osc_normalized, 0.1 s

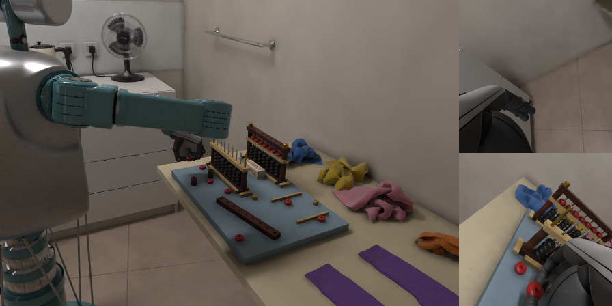R 470 -205 866, 1 0 -100, 80 -60 0, 9, tips 17 30 106, 18 63 108, 7 44 69. L 318 345 825, -14 -1 -99, -99 0 14, 96, tips 15 12 123, 21 -106 124, 4 -106 125. Base. Camera -330 -959 1385, 74 54 -40, 61 -79 4

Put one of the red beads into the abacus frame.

[0.043, -0.024, 0.125, 0.000, 0.005, 0.047, 1.00, 0.000, 0.000, 0.000, 0.000, 0.000, 0.000, 0.000, 0.000, 0.000, 0.000, 0.000, 0.000, 0.000, 0.000, 0.000, -1.00, 0.000, 0.000, 0.000, 0.000, 0.000, 0.000, 0.000, 0.000, 0.000, 0.000, 0.000, 0.000]
